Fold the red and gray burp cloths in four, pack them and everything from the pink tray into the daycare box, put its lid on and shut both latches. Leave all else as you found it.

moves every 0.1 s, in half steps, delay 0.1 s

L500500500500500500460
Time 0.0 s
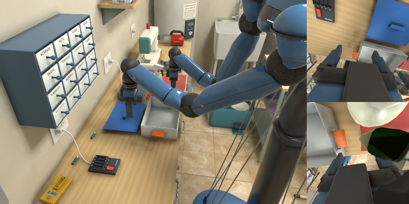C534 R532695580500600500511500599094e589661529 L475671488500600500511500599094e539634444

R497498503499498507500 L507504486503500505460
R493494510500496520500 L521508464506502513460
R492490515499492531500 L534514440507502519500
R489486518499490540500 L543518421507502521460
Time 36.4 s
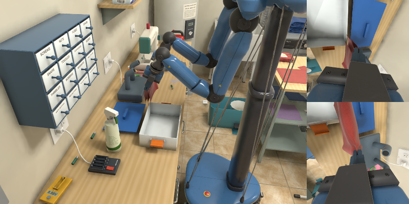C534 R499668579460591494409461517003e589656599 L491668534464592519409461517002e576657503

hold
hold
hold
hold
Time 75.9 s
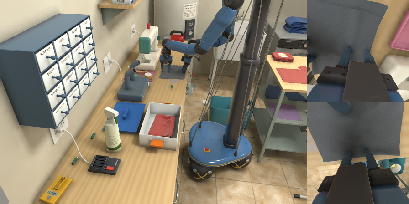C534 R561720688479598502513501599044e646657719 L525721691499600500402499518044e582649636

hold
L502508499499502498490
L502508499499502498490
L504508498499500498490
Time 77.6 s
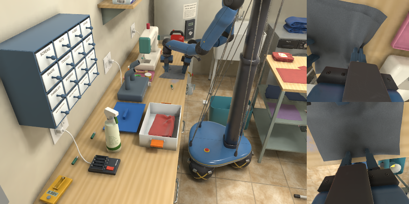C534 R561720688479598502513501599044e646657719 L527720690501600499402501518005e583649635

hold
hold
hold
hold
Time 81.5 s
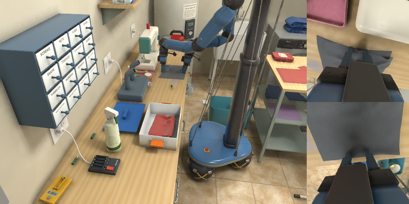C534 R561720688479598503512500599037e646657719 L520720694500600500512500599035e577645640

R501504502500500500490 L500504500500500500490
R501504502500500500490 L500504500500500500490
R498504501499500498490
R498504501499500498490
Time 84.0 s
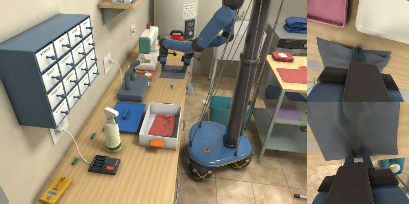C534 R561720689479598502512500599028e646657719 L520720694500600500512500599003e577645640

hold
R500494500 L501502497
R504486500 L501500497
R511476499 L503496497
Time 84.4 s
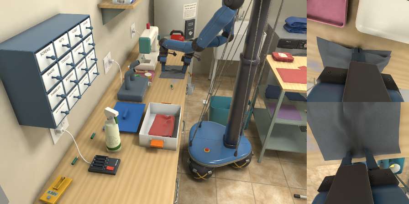C534 R561719689479598502512500599043e646657719 L520720694500600500512500599003e577645639

R517466499 L505494496
R519464498 L512494492
R518468496 L517496490
R514476496 L519498489
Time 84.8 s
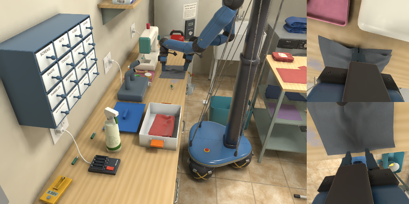C534 R564713688479598502512500599043e649657720 L522720693500600500512500599003e578647638

R508486498 L520500486
R504494500 L519504489
L516506492
L509504496
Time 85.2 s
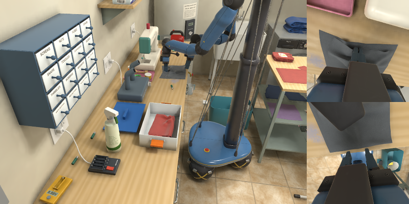C534 R566709688479598502512500599043e650656722 L526720690500600500512500599003e582649635

L505502496
hold
hold
L500500500
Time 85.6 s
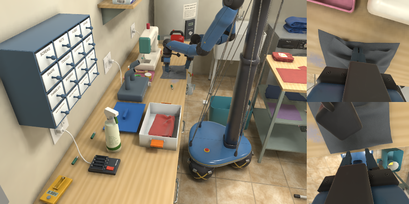C534 R566709688479598502512500599043e650656722 L527720689500600500512500599003e584650634

R502498499 L500498500
R506494499 L500488500
R512490501500502500500 L502480499
R515490500 L505480497
R517490499 L507484497
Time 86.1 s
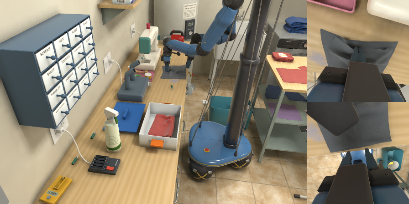C534 R568708688479598503513500599043e651656722 L527717689500600500512500599003e584650633

R516490497 L512494492499500498500
R514492498 L517504490
R508496498 L516512492
R505500497 L511516495
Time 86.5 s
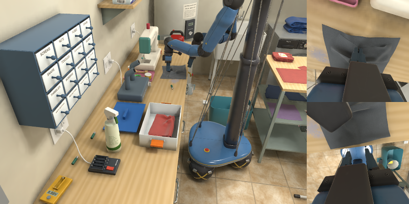C534 R571706688479598503513500599043e653655724 L530717687501600500512500599003e586652631

L505514497
L504510498500500500532
hold
hold
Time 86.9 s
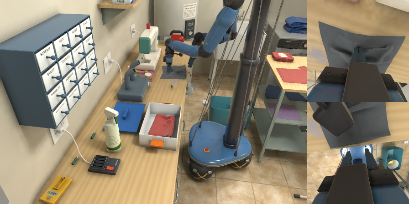C534 R572706687479598503513500599043e653655725 L532719687501600500512500599003e587652631

hold
hold
R500498500
L500496500
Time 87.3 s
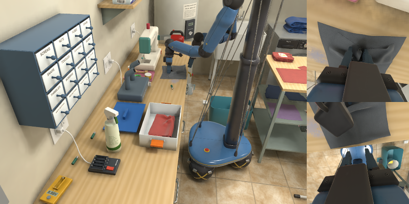C534 R571706687479598503513500599043e653655725 L531719687501600500512500599035e587652631

L500484500
L496470502500500500510
L487462506
L474458510
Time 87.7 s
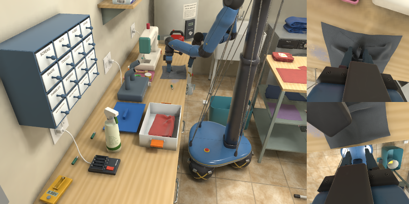C534 R571706687479598503513500599043e653655725 L531715687500600500512500599035e587652631

L465466514
L461476516
L468484512
L477490506
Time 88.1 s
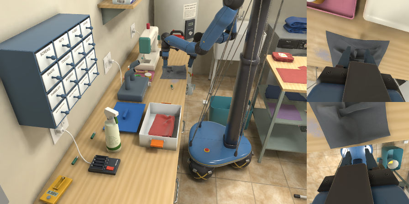C534 R571706687479598503513500599043e653655725 L523708690501600500512500599045e582649635

L488496503
hold
hold
hold
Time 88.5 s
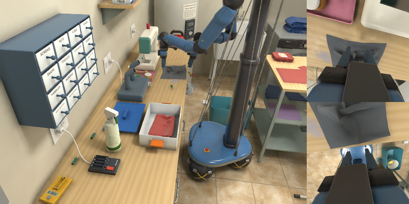C534 R571706687479598503513500599043e653655725 L521707691501600500512500599045e579647637

R482522504500494500500 L497526497501492502500
R463546506500488500500 L492550497501486502500
R461556507500488500500 L492554497500488500500
R468554506500490500500 L495546498500494500500
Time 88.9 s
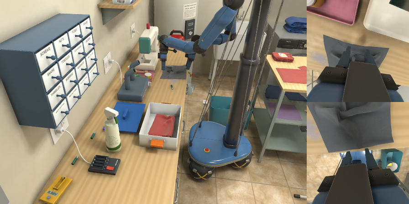C534 R566713688479598501507500600043e651656722 L520714691500600500506500600045e579647636

R484540503 L499534498
R496522500 L500518500501498502500
R502508499 L501506502
hold
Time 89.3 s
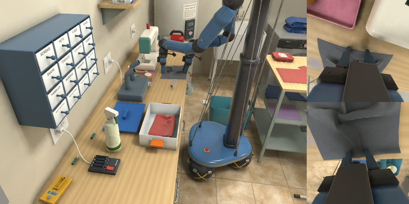C534 R563720689480598501504500600043e648657720 L519721690500600500503500600045e577646637

hold
hold
R500504500500500500490 L499504498499502498490
R498504501500500500490 L499506498499502498490
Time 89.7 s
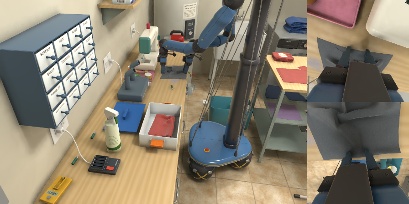C534 R563720689479598501504500600043e648657720 L520721690500600500503500600045e578646637

R498504501500500500490 L500506500499502498490
L500506500500500500490
R500504500499500498490 L499506498500500500490
R500504500497500499490 L499506498500500500490
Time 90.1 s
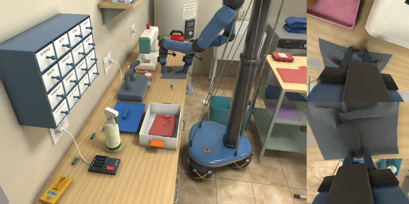C534 R563720689479598501504499600033e648657720 L520721690500600500504500600035e577646638

R498504501498500501490 L500506500500500500490
R500504500500500500490 L502506499500500500490
R500506500500500500490 L502506499499500498490
R500504500500500500490 L501506497499500498493
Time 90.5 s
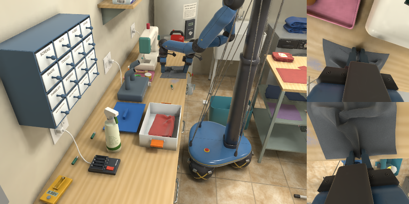C534 R563720689479598501504500600024e648657720 L519721691500600500504500600012e577646638

R500504500500500500490 L501506497500500500494
R500504500499500498493
R500504500499500498493
R500504500498500501493
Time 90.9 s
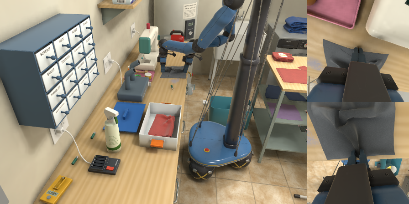C534 R563720689480598501504500600014e648657720 L519721690500600500504500600003e577646637

hold
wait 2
R500502500 L502506499
R501500502502502499500 L502506499497502499500
hold
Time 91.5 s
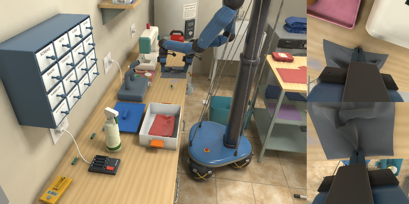C534 R563720689479598500504500600005e649657720 L519721690500600500504500600003e577646637

R500500500
L502506499500500500500
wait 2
R498496501 L504506498500500500500
R498492501497498499500
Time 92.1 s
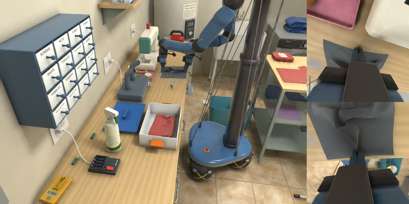C534 R563720689479598501504499600005e648657720 L519721690500600500504500600003e577646638

L504506498500500500500
R500498500500500500500
R500500500
hold
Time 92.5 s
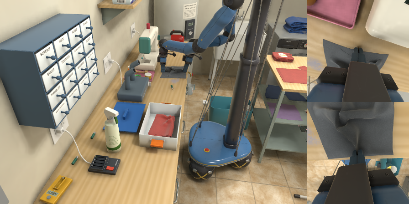C534 R563719689480598500504500600005e648657720 L519721690500600500504500600003e577646637

hold
R500498500
R500496500501500502500 L504506500
hold
R500498500
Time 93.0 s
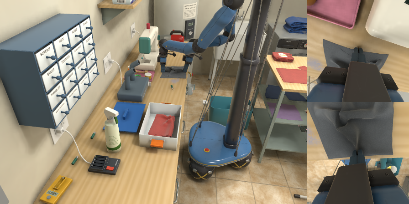C534 R563719689479598501504500600005e649657720 L520721690500600500504500600003e577646637

hold
hold
R498498501 L504506498499500498500
R498494501499500498500
hold
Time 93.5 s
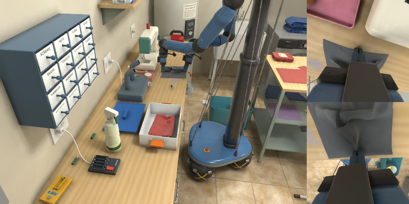C534 R563718689479598501504500600005e649657720 L520721691500600500504500600003e577646638

hold
hold
R493480503502496504500 L497476497501496502500
R484458508503490507500 L489444494503490505500
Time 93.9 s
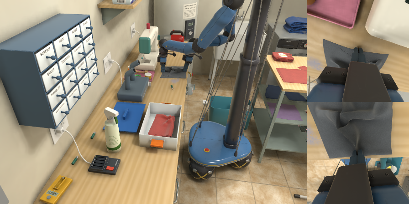C534 R563717689479598501503500600005e648657720 L520720690500600500504500600003e577646638

R477442513507480510500 L477424489507480510500
R473434517510470513500 L476420480508470512500
R469432523512460516500 L476424467510460513500
R464434532512454516500 L478434457511454515500
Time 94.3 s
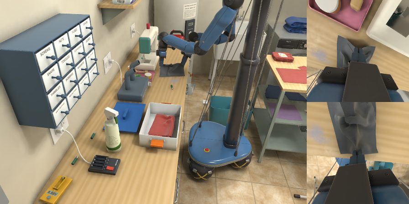C534 R557704692470596501485494599005e649657719 L515704687492600505486494599003e580649633

R461444534514452516500 L483448455513450514500
R455456532516450515500 L486458456515450513500
R449468532518450509500 L490468459515450508500
R444476531519450507500 L491476462518450505500
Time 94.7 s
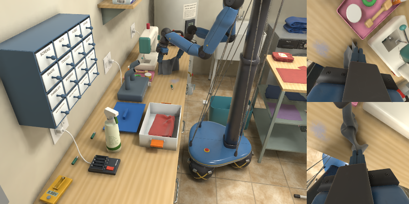C534 R549693699461592498455483588005e649657716 L512694679480598509456483588003e586653626

R440482528520450504500 L495482465520450504500
R440482523521452503500 L500484467521450501500
R446480516521452503500 L505482469521452501500
R453476504519454502500 L507476468519456502500
